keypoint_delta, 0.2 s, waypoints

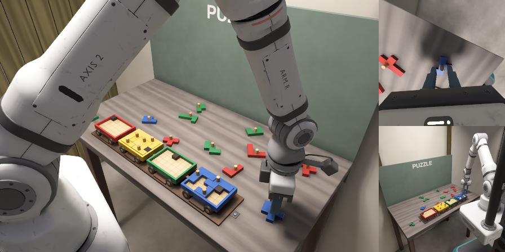R 183 548 441, -1 100 0, -25 0 -97, 25. Base. Camera 589, -2 58 81, 100 3 0

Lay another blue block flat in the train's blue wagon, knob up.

R499512499 B500500500
